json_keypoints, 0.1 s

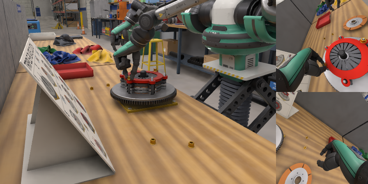R 450 -292 161, -1 1 -100, 99 -17 -1, 10, tips 15 29 125, 15 64 125, 7 44 75, -10 40 67, -22 39 60. L 520 43 121, -1 -1 -100, -49 87 0, 0, tips 17 -37 124, 16 -60 125, 6 -44 64, -10 -42 57, -22 -41 51. Base. Camera 796 821 342, -35 -88 -32, -93 37 -1
{"right": {"points": [450.5, -293.0, 281.0, 435.3, -289.6, 161.1, 464.4, -294.5, 160.9], "thumb": [15.2, 29.2, 124.5], "index": [15.3, 63.7, 125.4], "middle": [6.5, 43.6, 74.7], "ring": [-9.8, 39.9, 66.5], "little": [-21.6, 38.9, 60.0]}, "left": {"points": [521.8, 43.5, 240.8, 515.5, 51.2, 120.8, 525.4, 33.8, 120.9], "thumb": [16.6, -37.3, 124.3], "index": [15.6, -59.9, 125.1], "middle": [6.4, -43.8, 63.6], "ring": [-9.8, -41.7, 56.8], "little": [-21.7, -41.5, 51.4]}, "base": [0.0, 0.0, 0.000]}

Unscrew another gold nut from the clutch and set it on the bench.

{"right": {"points": [450.8, -292.2, 281.1, 435.5, -288.9, 161.2, 464.9, -293.8, 161.0], "thumb": [15.3, 29.1, 124.5], "index": [15.1, 64.0, 125.5], "middle": [5.7, 44.0, 74.2], "ring": [-10.7, 40.0, 66.0], "little": [-21.3, 38.9, 60.4]}, "left": {"points": [521.9, 45.2, 241.5, 513.7, 50.8, 121.5, 528.0, 36.9, 121.5], "thumb": [16.4, -49.2, 119.3], "index": [17.9, -45.7, 120.0], "middle": [6.3, -44.6, 63.2], "ring": [-9.8, -42.5, 56.2], "little": [-21.3, -41.3, 51.3]}, "base": [0.1, 0.0, 0.000]}
